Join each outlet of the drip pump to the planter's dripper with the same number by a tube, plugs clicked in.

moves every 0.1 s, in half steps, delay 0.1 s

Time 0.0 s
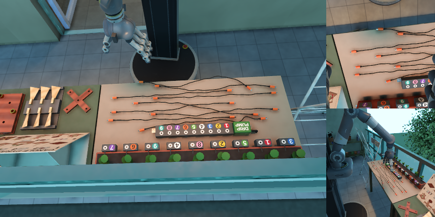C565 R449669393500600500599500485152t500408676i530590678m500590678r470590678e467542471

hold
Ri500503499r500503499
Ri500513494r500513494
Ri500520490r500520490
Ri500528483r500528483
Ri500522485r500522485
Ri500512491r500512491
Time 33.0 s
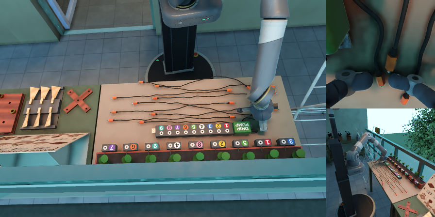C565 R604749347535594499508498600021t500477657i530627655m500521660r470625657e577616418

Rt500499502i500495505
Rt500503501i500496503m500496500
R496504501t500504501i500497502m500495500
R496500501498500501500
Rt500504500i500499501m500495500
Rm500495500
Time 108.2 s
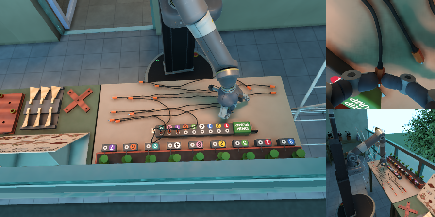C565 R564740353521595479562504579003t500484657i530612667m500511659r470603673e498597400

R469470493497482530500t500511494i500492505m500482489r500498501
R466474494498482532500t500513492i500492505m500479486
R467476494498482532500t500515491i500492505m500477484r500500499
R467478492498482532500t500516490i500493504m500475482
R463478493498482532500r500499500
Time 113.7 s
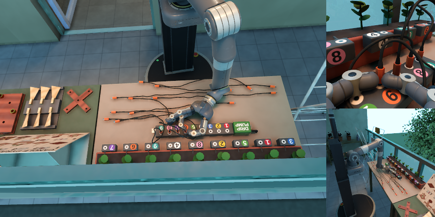C565 R508740328437516424423502564003t500485658i530595676m500511660r470594676e538631387

R508508506
R507512504t500518488m500472480
R503514505
R502516506
R502518508
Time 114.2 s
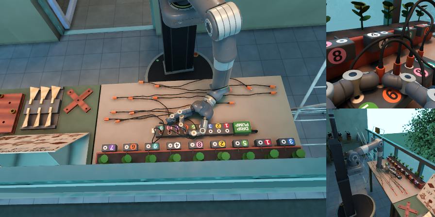C565 R508740328437515424423502564002t500486658i530595676m500512661r470594676e539632387

R505520511
R504520509e499514496
R504522507
hold
hold
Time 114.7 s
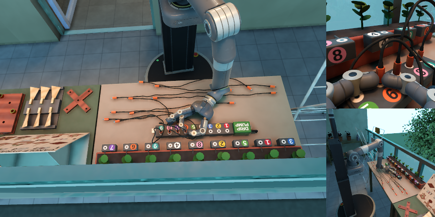C565 R508740328437515424423501564002t500486658i530595676m500511661r470594676e538633387

R503510503t500516489i500502499m500473481r500502499
R501502502t500509494i500513493m500484489r500513493
R501500502t500499498i500520489m500499496r500517491
Rt500494500i500521487m500506499r500523486
R500494500501500498500t500494500i500515489m500507499r500522485
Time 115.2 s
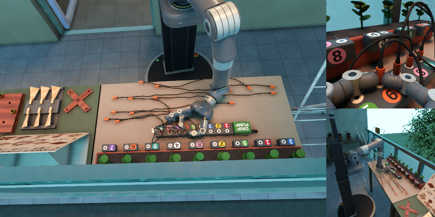C565 R508740328437516424423502564004t500485658i530611668m500512660r470606670e538631387

R498488499504500499500t500494500m500507500r500520484
R495482495504500499500i500505496m500503500r500515487
R497482495504500499500i500504497r500503497
R497482497504500499500t500501500i500505496m500499500r500498502
R497484497504500499500i500505495
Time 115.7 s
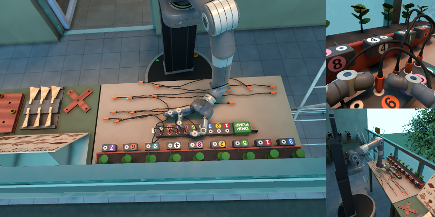C565 R508736327437519424423501564016t500479657i530620661m500519660r470627655e535626388

R498492499
R498498501502500499500i500503497
Ri500505496
hold
Rt500504500i500504497m500496500r500499500
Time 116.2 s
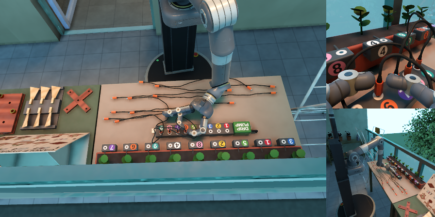C565 R507734327437521425423500564014t500480658i530623659m500518660r470625657e533623389

R497500497t500505500
R493500496m500496500
R493500498t500504500m500496500r500501499
Rt500498500m500496500
Rm500496500
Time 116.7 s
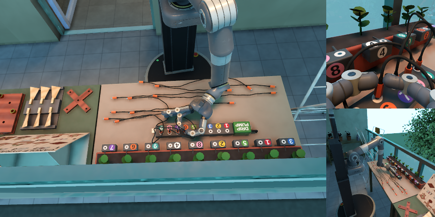C565 R506734327437521425423500564005t500485658i530624658m500513660r470624657e533623388

Rt500503498m500495497r500499502
R502504501t500511494i500497502m500486491r500496504
R507506502t500517490i500493505m500478484r500493506
R505508505t500516490i500491507m500478485r500493506
R503512503t500517490i500493505m500477485r500492506e499512496
